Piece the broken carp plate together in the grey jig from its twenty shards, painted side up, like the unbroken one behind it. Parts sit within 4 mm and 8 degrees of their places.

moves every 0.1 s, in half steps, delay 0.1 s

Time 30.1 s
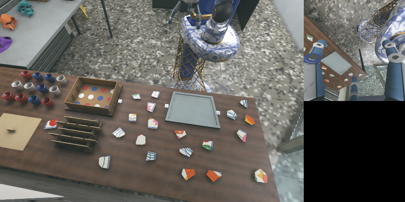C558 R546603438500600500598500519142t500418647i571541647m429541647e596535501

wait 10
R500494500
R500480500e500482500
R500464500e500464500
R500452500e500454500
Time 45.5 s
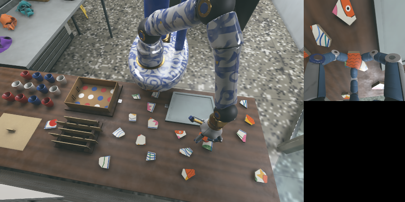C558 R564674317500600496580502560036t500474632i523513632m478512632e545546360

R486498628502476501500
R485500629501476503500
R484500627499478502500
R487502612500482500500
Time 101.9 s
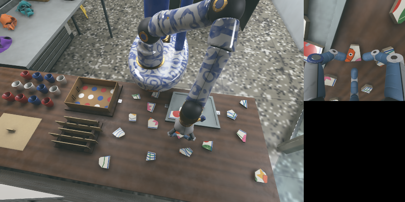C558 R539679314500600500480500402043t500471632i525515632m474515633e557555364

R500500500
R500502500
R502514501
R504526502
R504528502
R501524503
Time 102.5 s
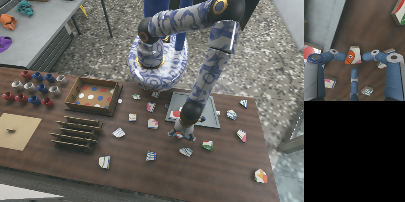C558 R540682314500600500480500402043t500471632i525515632m474515633e558558362

R499514502
hold
hold
hold
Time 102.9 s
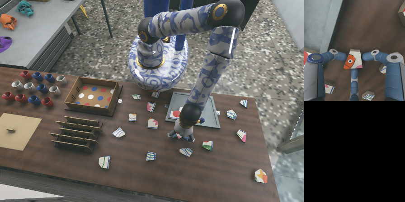C558 R540685314500600500480500402043t500471632i525515632m474515633e558559361

Rt500506500i496497500m504497500
hold
Rm505497500
Rt500498500m501500500
Rt500502498i495497497m505497497
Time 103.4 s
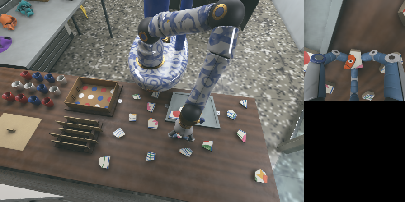C558 R540685314500600500480500402036t500475633i523513633m477513633e558559362

Rt500506496i490494494m510494493
Rt500510495i487493492m514492491
Rm512493493
R500500500
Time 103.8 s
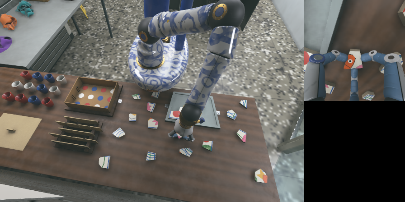C558 R540685314500600500480500402034t500475632i521512632m479512631e558559362

hold
hold
Ri488492493
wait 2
R505480504500498500500
R513462510500494500500
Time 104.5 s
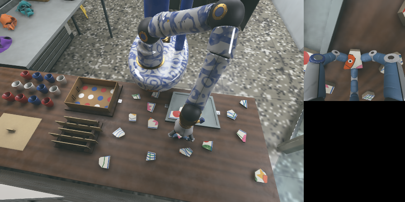C558 R540682315501600500481500402034t500475632i521512632m479512632e557558362

R535454529500486500500
R557460550500476500500e517466565
R575474567502466501500
R585486574503460499500
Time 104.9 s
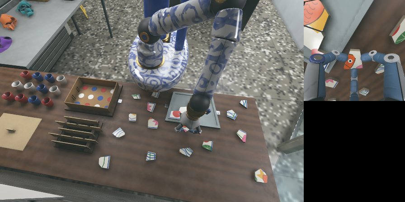C558 R551676324500600500496500400034t500475632i521512632m479512632e560550375

R589496575503458499500
R589500575501460498500
R576504569501466498500i488492492m511492494e519498555
R564506557503474499500e518504543
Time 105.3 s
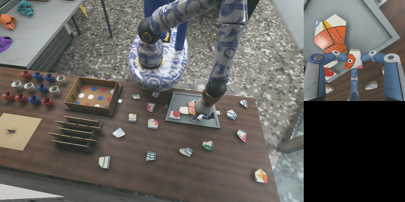C558 R570676341501600501527501404034t500475632i521512632m479512632e564548387

R545510540503484499500e513506525
R529512524501492498500
R513508510501496498500
hold
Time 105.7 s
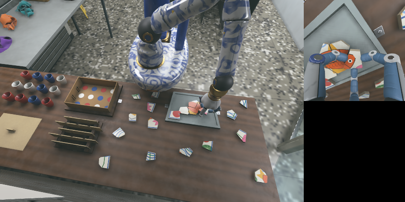C558 R576678346501600502533501405034t500475632i521512632m479512632e566549391

R500500500
hold
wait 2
R500502500
R500504500i489491492m510492494
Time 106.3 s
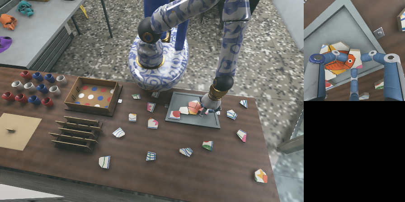C558 R576678346502600502533501405034t500475632i521512632m479512632e566549391

R498508499502500501500
R498510499
R498508499
R497504501
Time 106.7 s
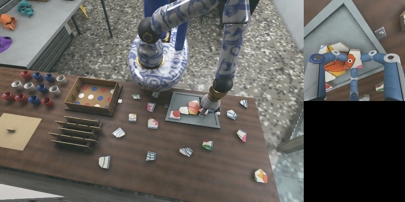C558 R575680345501600503533502405034t500475632i521512632m479511632e566550389

R497502501
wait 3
Rt500505497i494495496m505496497
Rt500501500i499500500m501500500
Rt500499500i501501500m499500500
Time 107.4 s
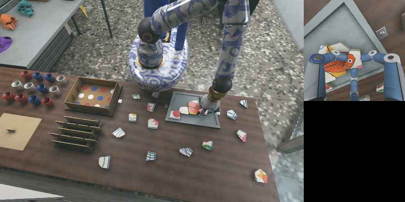C558 R575680346501600503533502405034t500474632i522512632m478512632e566551389

Rt500498500i502501500m499501500
Rt500497500i502501500m498501500
Rt500497500i502501500m497502500
Ri502501500
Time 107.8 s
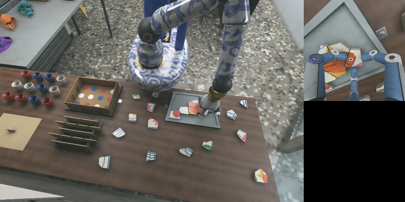C558 R575680346501600503533502405038t500472632i523513632m477513632e566550389

Ri502501500
Rm499501500
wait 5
R500492500t500497502i503502502m497502502
R496484498
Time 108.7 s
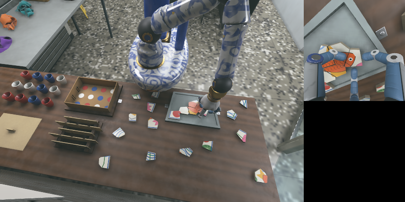C558 R575680346501600503533502405044t500470633i526515633m474515633e566550389

R482480496500498500500t500497501
R462480492
R435486484500494500500
R410490475500488500500e464476458
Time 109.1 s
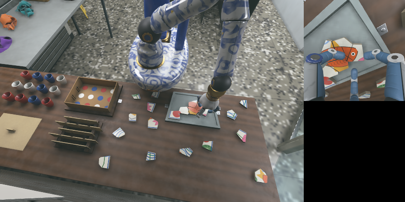C558 R568676344501600502535502406050t500467634i528516634m472516634e562546387

R392494471500484500500
R384498470499482502500
R378500469501480503500
R378500469501478503500e439488435
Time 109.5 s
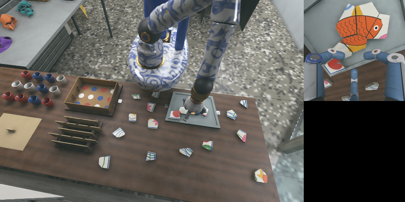C558 R544675337501600502546501411050t500467634i528516634m472516634e550541373

R380498470499478502500e436492438
R380500470499476502500e430494440
R380500470500476500500e426496440
R382500471500476500500e425500447
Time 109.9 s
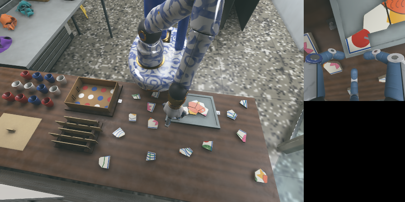C558 R519675330501600501561500420050t500467634i528516634m472516634e535539360

R382500471499476502500e423502452
R380500470499476502500
R379500467499478502500
R381500468499478502500
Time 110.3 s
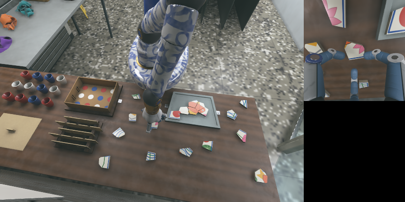C558 R493675324501600501573500432050t500467634i528516634m472516634e518540350

R381502468499480502500e432518465
R382502469500482500500e435524469
R397504471500484500500
R413508478499488502500
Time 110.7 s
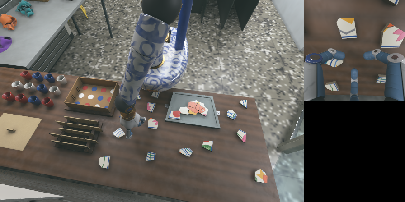C558 R469676317501600501582500442050t500467634i528516634m472516634e503545344

R441514484499492502500
R465516491
R485510495
hold
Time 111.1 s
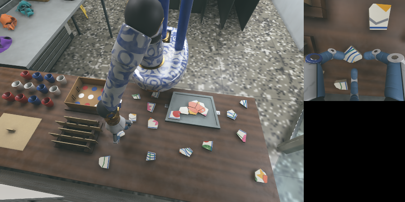C558 R460679315500600501584500445050t500467634i528516634m472516634e497548341

hold
hold
hold
R497514501
R495526502
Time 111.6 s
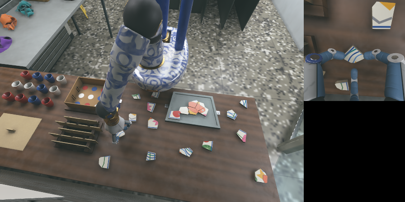C558 R460679315500600500584500445050t500467634i528516634m472516634e496549340

R495530502
R499524502
R502514501
R500504500
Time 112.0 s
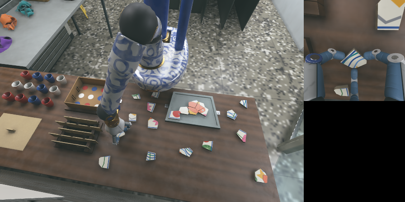C558 R460685316500600500584500445050t500467634i528516634m472516634e494552338

hold
hold
Rt500506498i496498498m504498498
hold
Rt500505499
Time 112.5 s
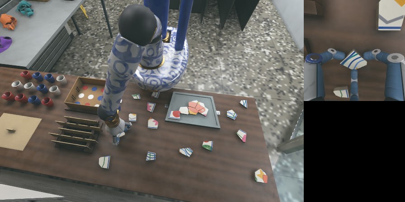C558 R460685315500600500584500445044t500471633i526515633m474515633e494552338

Rt500497501i499500499m501499499
Rt500500499i494496497m506496497
Rt500505497i489494494m511493494
Rt500509496i486492492m515492492
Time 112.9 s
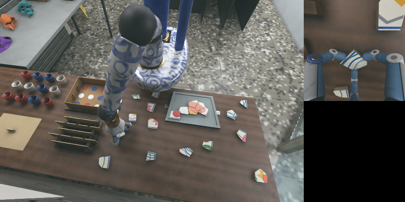C558 R460685315500600500584500445043t500470633i525514632m475514632e494552338

hold
hold
hold
hold
hold
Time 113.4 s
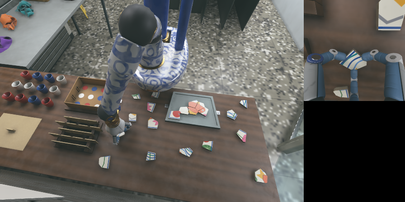C558 R460685315500600500584500445041t500470633i524513632m475513632e494552338

R504480502
R514460504500504500500e528472517
R542452514500508500500e548460526
R573458524500514500500e562458532
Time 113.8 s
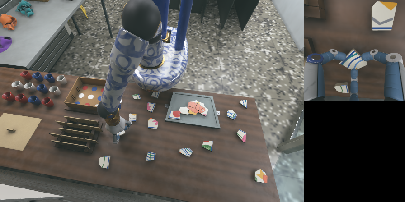C558 R466677317500600500581500442041t500470633i525513632m476513632e499547342

R598472531500518500500
R611488537502522501500
R614496538502524501500
R617498537502526501500
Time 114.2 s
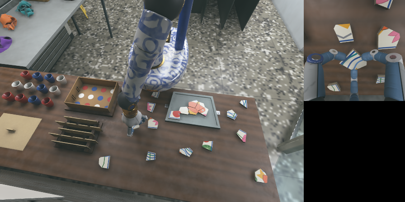C558 R486675324499600501573501431041t500470633i525513632m476513632e514540349

R617500537502526501500e584492538
R617500537503526499500e587496541
R617500537503528499500
R617500537503530499500t500509496i486495493m513494494
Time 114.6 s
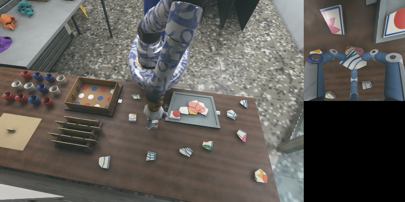C558 R510675332499600502558502418041t500470633i525513632m476513632e531539358

R613500540503530499500
R613500547501528498500
R610498552501528498500
R608498557501528498500e560502575
